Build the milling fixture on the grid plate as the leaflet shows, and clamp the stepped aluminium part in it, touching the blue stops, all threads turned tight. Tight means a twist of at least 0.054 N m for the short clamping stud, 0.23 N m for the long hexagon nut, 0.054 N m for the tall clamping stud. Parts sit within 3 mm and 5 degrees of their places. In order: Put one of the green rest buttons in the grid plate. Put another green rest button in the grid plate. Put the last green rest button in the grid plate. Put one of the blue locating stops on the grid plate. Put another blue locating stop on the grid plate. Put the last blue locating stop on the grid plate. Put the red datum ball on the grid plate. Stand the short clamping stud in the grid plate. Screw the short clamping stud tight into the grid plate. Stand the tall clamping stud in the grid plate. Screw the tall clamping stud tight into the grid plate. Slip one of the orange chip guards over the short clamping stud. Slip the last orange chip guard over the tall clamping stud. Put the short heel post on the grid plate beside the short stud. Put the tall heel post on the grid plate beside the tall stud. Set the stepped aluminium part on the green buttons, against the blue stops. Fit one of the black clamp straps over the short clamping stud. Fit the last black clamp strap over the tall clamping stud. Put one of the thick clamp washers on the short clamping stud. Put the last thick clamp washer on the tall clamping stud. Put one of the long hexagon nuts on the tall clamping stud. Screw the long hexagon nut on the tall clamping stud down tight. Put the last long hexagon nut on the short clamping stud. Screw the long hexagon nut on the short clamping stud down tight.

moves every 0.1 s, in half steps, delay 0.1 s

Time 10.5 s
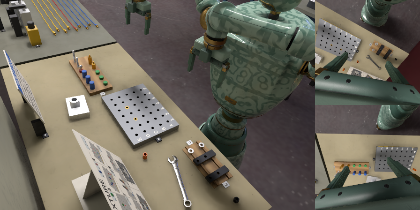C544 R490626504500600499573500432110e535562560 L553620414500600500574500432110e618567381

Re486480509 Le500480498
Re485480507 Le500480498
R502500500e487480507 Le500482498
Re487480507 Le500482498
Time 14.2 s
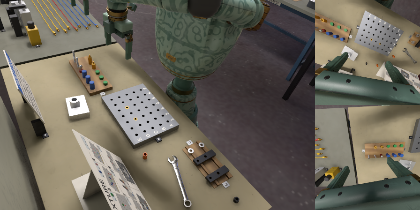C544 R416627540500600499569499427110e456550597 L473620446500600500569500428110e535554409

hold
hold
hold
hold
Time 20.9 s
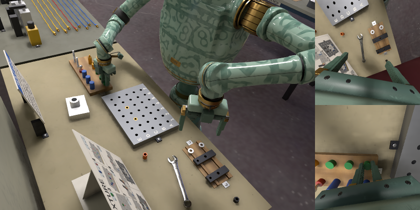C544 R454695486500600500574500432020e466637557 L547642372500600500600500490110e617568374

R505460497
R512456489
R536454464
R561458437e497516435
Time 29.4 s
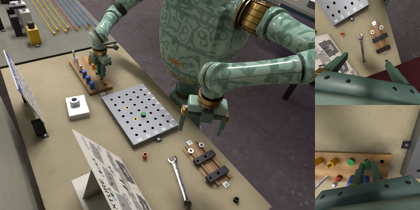C544 R448688495500600500574500432020e462630566 L547642372500600500600500490110e617568374

R556460444500500500500
R571468428
R575476426e503530424
R575484426e510530420
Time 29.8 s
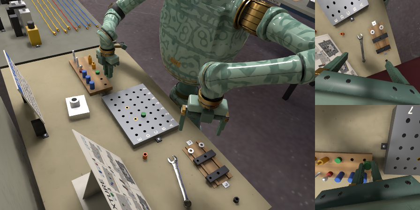C544 R462681481500600501574501432020e461634552 L548642372500600500600500490110e617568374

R577490425e513526416
R577494425e517522415
R577498425498500500500e523520414
R576504423e530520414
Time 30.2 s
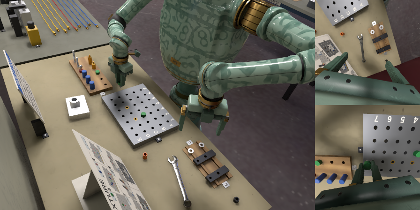C544 R480681462500600501574501432020e465639533 L547642372500600500600500490110e617568374

R573510428e539520421
R561520441
R544530456
R524534479
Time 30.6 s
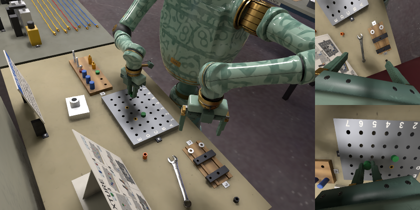C544 R492685451500600501574501432020e473643519 L548642372500600500600500490110e617568374

R507530494
R498518502
R498504502
hold
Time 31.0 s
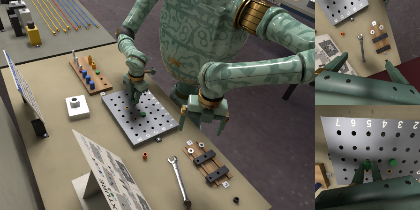C544 R492689450500600500574500432020e475644519 L547642372500600500600500490110e617568374

hold
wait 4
R502502502
R504506501
R502508502
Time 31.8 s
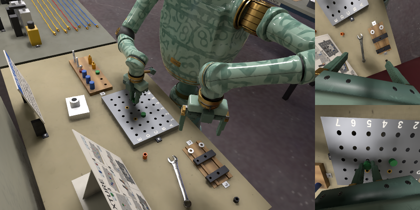C544 R493690450500600500574500432020e476645519 L548642372500600500600500490110e617568374

R500510502
R500510500
R500510500
R500510502
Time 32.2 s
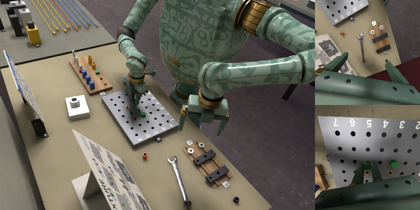C544 R493692450500600500574500432020e476645519 L548642372500600500600500490110e617568374

R500510502
R500510500
R500508500
hold
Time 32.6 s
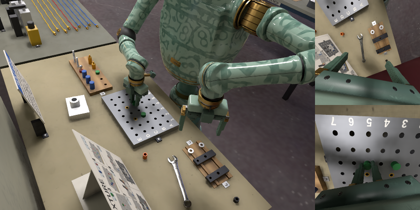C544 R493694450500600500574500432020e477645520 L548642372500600500600500490110e617568374

R502500502500500500512
hold
R500500500
hold
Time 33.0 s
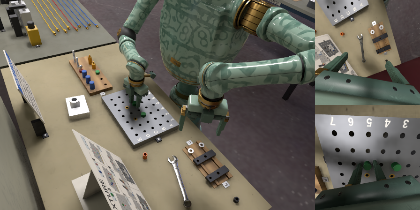C544 R493695450500600500574500432032e477646520 L548642372500600500600500490110e617568374

hold
hold
R500482502
R499466504
R483462518500498500500
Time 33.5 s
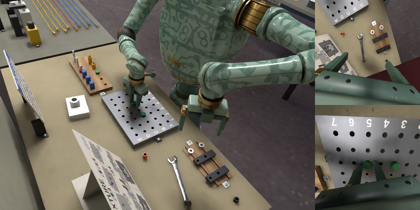C544 R493691450500600500574500432032e476645520 L548642372500600500600500490110e617568374

R463464538500496500506
R442472565500492500500e458486566
R425480583502488500500e457480588
R417488592502488500500e459474598
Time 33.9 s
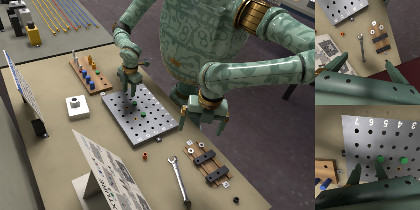C544 R481685463500600500578500437038e467641533 L547642372500600500600500490110e617568374

R413492593502486500500e466468603
R415498593502484500500e474464601
R415502593502484500500e481458598
R415506593502484500500e487456595
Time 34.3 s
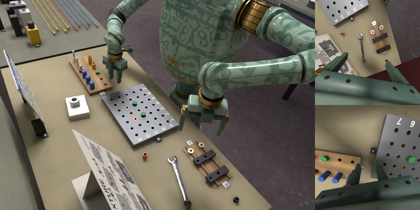C544 R460684486500600500585500447038e462634555 L548642372500600500600500490110e617568374

R414508591500486500500e493454587
R418516588500490500500
R425522583502492502500
R445524560
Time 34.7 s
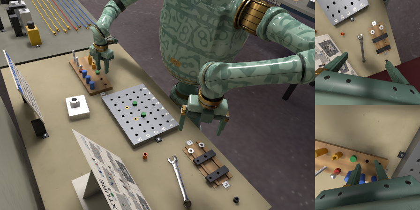C544 R445687502500600500589500453038e461624572 L548642372500600500600500490110e617568374

R468524535500498500500
R487516515
hold
hold
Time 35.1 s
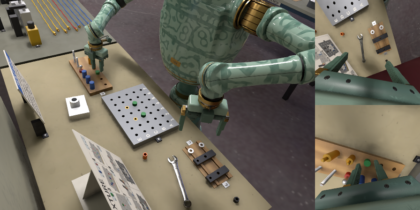C544 R440691507500600500589500454038e461622575 L548642372500600500600500490110e617568374

hold
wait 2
R498510498
R497520496
R500526498
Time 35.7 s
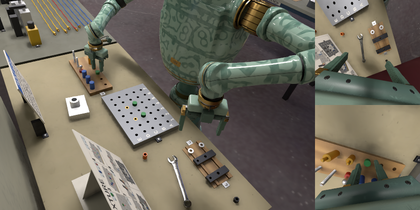C544 R440692507500600500589500454038e462624574 L548642372500600500600500490110e617568374

R500524500
R500514500
hold
hold
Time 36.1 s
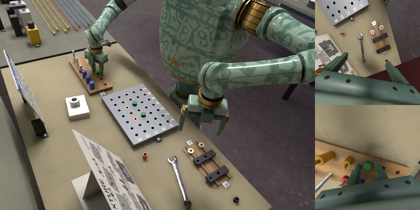C544 R440696507500600500589500454038e463625573 L548642372500600500600500490110e617568374

R500498500500502500472
hold
hold
hold
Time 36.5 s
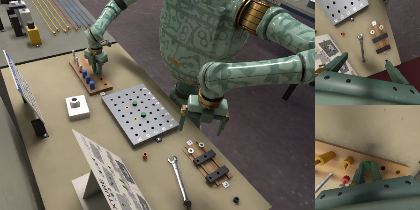C544 R440696506500600500588500453020e463625573 L547642372500600500600500490110e617568374

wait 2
R502486502
R502470502
R505460497
R516454487
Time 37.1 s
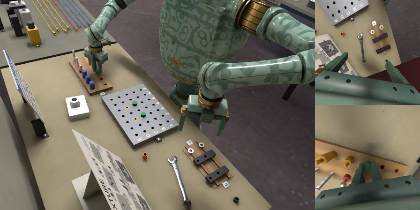C544 R440692506500600500588500453020e461623574 L547642372500600500600500490110e617568374

R541456463500502500500
R569462439500506500500e498528458
R586470423500510500500e502544438
R592476418500512500500
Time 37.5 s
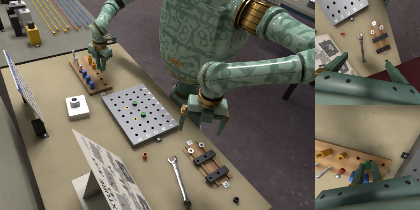C544 R451683497500600500587500451020e460627566 L547642372500600500600500490110e617568374

R594484418500512500500
R594488418500514500500
R593492416500514498500
R593494416498514498500e522536400
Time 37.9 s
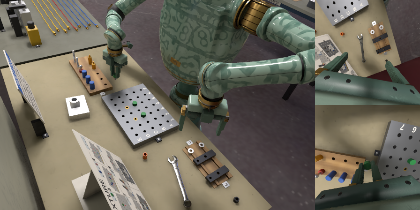C544 R474680476500600501581501441020e461635546 L547642372500600500600500490110e617568374

R594496418498514500500e532532398
R594500418498514500500e538524396
R594506418498510500500e547520401
R590512421498508498500e555518409
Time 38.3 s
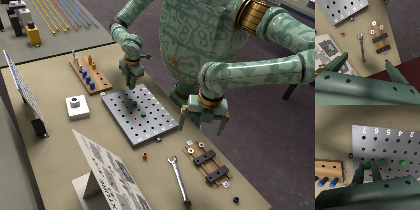C544 R492680460499600501576501435020e469641523 L547642372500600500600500490110e617568374

R573520436e554516432
R552528457e549516459
R528530478
R507528494
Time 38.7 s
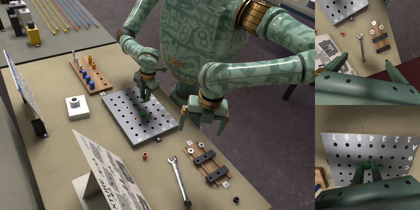C544 R506685447500600501574500433020e479644512 L548642372500600500600500490110e617568374

R498518502
hold
hold
R500500502
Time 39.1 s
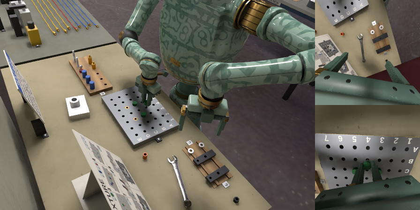C544 R506689447500600500574500433020e480645513 L548642372500600500600500490110e617568374

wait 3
R500500502
R502502502
R505504503
hold
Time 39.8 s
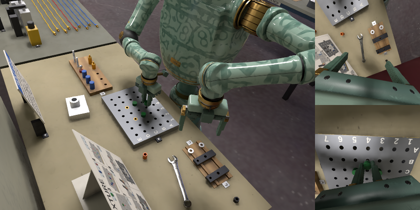C544 R507689447500600500574500433020e480645513 L548642372500600500600500490110e617568374

R500504502
R500508500
R500510500
R502510502
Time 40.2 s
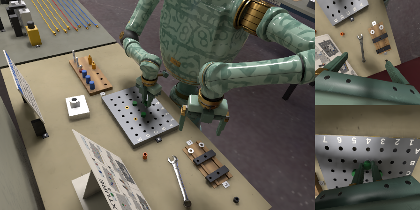C544 R507691447500600500574500433020e481646514 L548642372500600500600500490110e617568374

R500510502
R500510502
R502510502
R502512502
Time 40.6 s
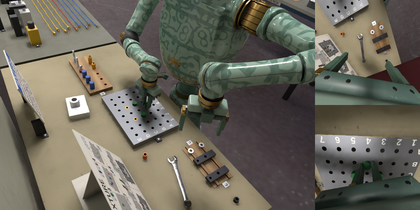C544 R507693447500600500574500433020e481646514 L548642372500600500600500490110e617568374

R502508502
hold
R502500502500500500512
hold
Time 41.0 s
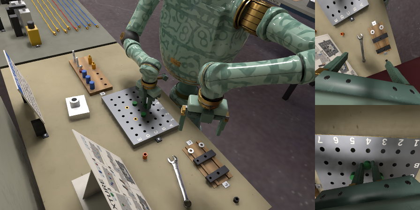C544 R507694447500600500574500433032e481646515 L548642372500600500600500490110e617568374

hold
R498500500
hold
hold
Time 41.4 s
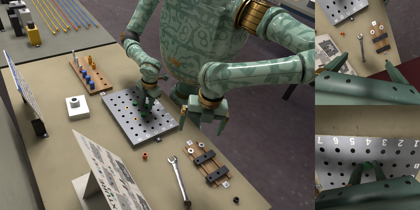C544 R507695447500600500574500433032e481646515 L548642372500600500600500490110e617568374

hold
R500482500
R496466503
R480456510500498500500
R455454521502492500508
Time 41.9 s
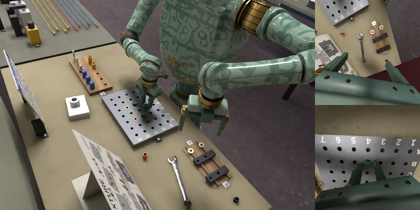C544 R506690448500600500574500433032e479645515 L548642372500600500600500490110e617568374

R425458532502484500500
R402468542502478500500e441476551
R393476546502472500500e447476560
R391482549502470500500e454476562
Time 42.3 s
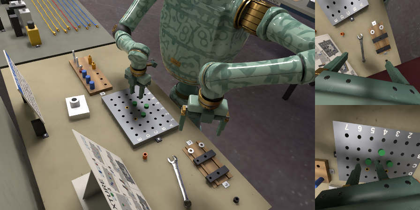C544 R488681455500600500582500443040e467640525 L547642372500600500600500490110e617568374

R391488549502470502500
R391494547500470502500
R389498547500470502500
R389502547502472500500e482482551
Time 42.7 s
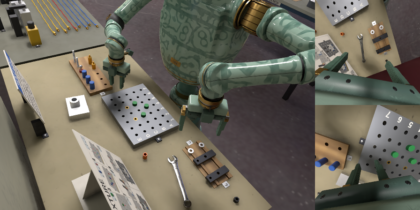C544 R465679465500600500593500464040e459634538 L548642372500600500600500490110e617568374

R393508546502478500500e490486543
R402516542500484502500e495488534
R429522531500492502500e498496521
R461524518
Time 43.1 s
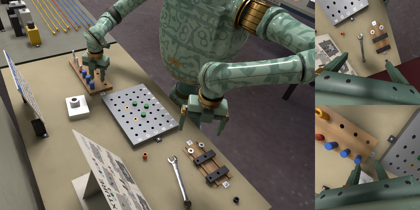C544 R442681475500600500598500478040e458632546 L547642372500600500600500490110e617568374

R485514507
R496504503
hold
hold
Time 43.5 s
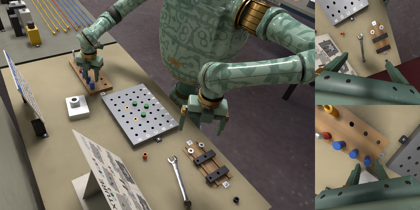C544 R439684477500600500598500478040e458632546 L548642372500600500600500490110e617568374

hold
R500508498
R499518496
R500530498
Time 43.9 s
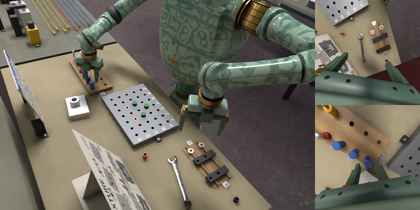C544 R439686476500600500598500478040e459633546 L548642372500600500600500490110e617568374

R500536500
R502532500
R502522502
R500512502
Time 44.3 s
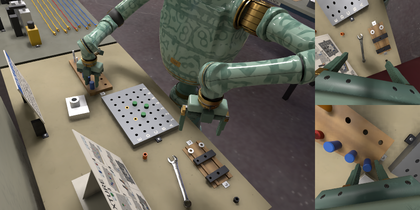C544 R439693476500600500598500478040e461635545 L547642372500600500600500490110e617568374

hold
hold
R500498500500500500472
hold
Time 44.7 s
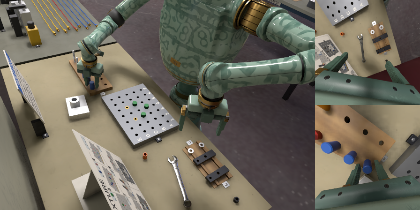C544 R439694476500600500598500478035e461636545 L548642372500600500600500490110e617568374

hold
hold
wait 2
R500486500
R502470500
